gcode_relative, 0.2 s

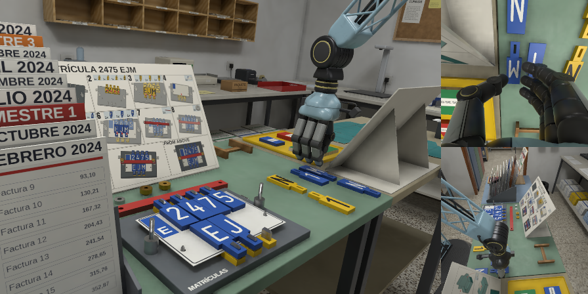R 764 -201 56, -1 0 -100, -25 97 0, 24, tips 0 -25 175, 30 22 178, 0 23 178, -30 23 178. Base. Camera 97 511 335, 82 -49 -29, -49 -87 9

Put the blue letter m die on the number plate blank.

G91 G1 X-0.2 Y0.3 Z-10.5 A-0.1 B-0.5 C0.0 S23.6
